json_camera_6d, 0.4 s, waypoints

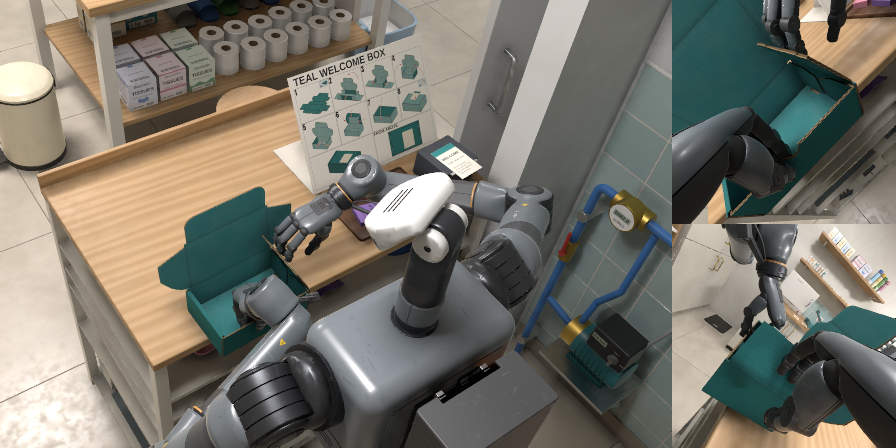R -81 59 1642, -40 72 57, -73 12 -67, 44, tips 17 16 124, 26 77 125, 6 76 124, -15 78 121. L -162 202 1570, -7 72 69, 45 64 -62, 0, tips 17 -39 123, 24 -53 125, 6 -51 124, -13 -47 120. Base. Camera 1357, 10 -68 -73
{"right": {"position": [-0.081, 0.059, 1.642], "rotation": [0.549, 0.685, -0.479, -0.733, 0.119, -0.669], "gripper": 0.044, "thumb": [0.017, 0.016, 0.124], "index": [0.026, 0.077, 0.125], "middle": [0.006, 0.076, 0.124], "ring": [-0.015, 0.078, 0.121]}, "left": {"position": [-0.162, 0.202, 1.570], "rotation": [0.890, -0.271, 0.367, 0.451, 0.642, -0.620], "gripper": 0.000, "thumb": [0.017, -0.039, 0.123], "index": [0.024, -0.053, 0.125], "middle": [0.006, -0.051, 0.124], "ring": [-0.013, -0.047, 0.120]}, "base": [0.000, 0.000, 0.000]}

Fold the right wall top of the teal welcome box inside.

{"right": {"position": [-0.110, 0.086, 1.642], "rotation": [0.553, 0.686, -0.474, -0.763, 0.188, -0.619], "gripper": 0.046, "thumb": [0.017, 0.016, 0.124], "index": [0.026, 0.078, 0.125], "middle": [0.006, 0.078, 0.125], "ring": [-0.016, 0.079, 0.121]}, "left": {"position": [-0.161, 0.203, 1.570], "rotation": [0.892, -0.270, 0.363, 0.448, 0.642, -0.622], "gripper": 0.000, "thumb": [0.024, -0.075, 0.103], "index": [0.022, -0.028, 0.111], "middle": [0.006, -0.047, 0.122], "ring": [-0.013, -0.044, 0.119]}, "base": [0.000, 0.000, 0.000]}
